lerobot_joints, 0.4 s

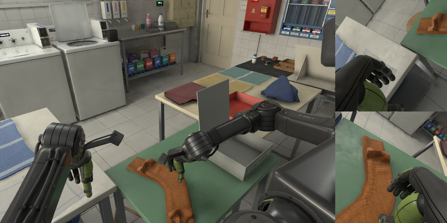R joints 79 3 -91 98 -138 96 -82, 450 88 885, -1 0 -100, 100 -8 -1, 44, tips 15 18 124, 21 77 125, 4 77 125, -13 77 121, -27 79 109. L joints 78 81 -65 111 83 -76 20, 440 379 1000, -13 3 -99, -97 18 13, 44, tips 15 -17 125, 21 -76 126, 4 -76 125, -13 -77 122, -28 -78 109. Torso joints 389. Base. Camera -39 409 1468, 75 -44 -49, -51 -86 0
{"right_j1.pos": 78.6, "right_j2.pos": 2.5, "right_j3.pos": -90.7, "right_j4.pos": 97.8, "right_j5.pos": -137.7, "right_j6.pos": 96.3, "right_j7.pos": -82.2, "right_grip.pos": 46, "right_thumb_x.pos": 15.4, "right_thumb_y.pos": 17.5, "right_thumb_z.pos": 124.3, "right_index_x.pos": 20.9, "right_index_y.pos": 76.6, "right_index_z.pos": 125.1, "right_middle_x.pos": 3.8, "right_middle_y.pos": 76.5, "right_middle_z.pos": 125.1, "right_ring_x.pos": -12.6, "right_ring_y.pos": 76.6, "right_ring_z.pos": 121.5, "right_little_x.pos": -27.2, "right_little_y.pos": 79.1, "right_little_z.pos": 109.1, "left_j1.pos": 78.2, "left_j2.pos": 81.0, "left_j3.pos": -65.0, "left_j4.pos": 111.3, "left_j5.pos": 82.8, "left_j6.pos": -75.5, "left_j7.pos": 19.5, "left_grip.pos": 46, "left_thumb_x.pos": 15.3, "left_thumb_y.pos": -17.2, "left_thumb_z.pos": 124.6, "left_index_x.pos": 20.8, "left_index_y.pos": -75.9, "left_index_z.pos": 125.6, "left_middle_x.pos": 4.0, "left_middle_y.pos": -76.5, "left_middle_z.pos": 125.3, "left_ring_x.pos": -12.6, "left_ring_y.pos": -76.6, "left_ring_z.pos": 121.6, "left_little_x.pos": -27.9, "left_little_y.pos": -78.5, "left_little_z.pos": 109.2, "t1.pos": 388.9, "forward.pos": 0.0, "left.pos": 0.0, "turn_left.pos": 0.0}

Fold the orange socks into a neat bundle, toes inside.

{"right_j1.pos": 77.1, "right_j2.pos": 2.4, "right_j3.pos": -92.3, "right_j4.pos": 97.3, "right_j5.pos": -139.1, "right_j6.pos": 95.5, "right_j7.pos": -80.9, "right_grip.pos": 46, "right_thumb_x.pos": 15.3, "right_thumb_y.pos": 17.7, "right_thumb_z.pos": 124.3, "right_index_x.pos": 20.9, "right_index_y.pos": 76.6, "right_index_z.pos": 125.1, "right_middle_x.pos": 3.8, "right_middle_y.pos": 76.7, "right_middle_z.pos": 125.1, "right_ring_x.pos": -12.1, "right_ring_y.pos": 76.7, "right_ring_z.pos": 121.3, "right_little_x.pos": -27.1, "right_little_y.pos": 79.3, "right_little_z.pos": 109.1, "left_j1.pos": 78.3, "left_j2.pos": 80.9, "left_j3.pos": -64.9, "left_j4.pos": 111.1, "left_j5.pos": 82.9, "left_j6.pos": -75.6, "left_j7.pos": 19.4, "left_grip.pos": 46, "left_thumb_x.pos": 15.2, "left_thumb_y.pos": -17.3, "left_thumb_z.pos": 124.6, "left_index_x.pos": 20.7, "left_index_y.pos": -75.9, "left_index_z.pos": 125.7, "left_middle_x.pos": 4.1, "left_middle_y.pos": -76.7, "left_middle_z.pos": 125.2, "left_ring_x.pos": -12.6, "left_ring_y.pos": -76.7, "left_ring_z.pos": 121.6, "left_little_x.pos": -27.8, "left_little_y.pos": -78.5, "left_little_z.pos": 109.2, "t1.pos": 388.9, "forward.pos": 0.1, "left.pos": 0.0, "turn_left.pos": 0.0}
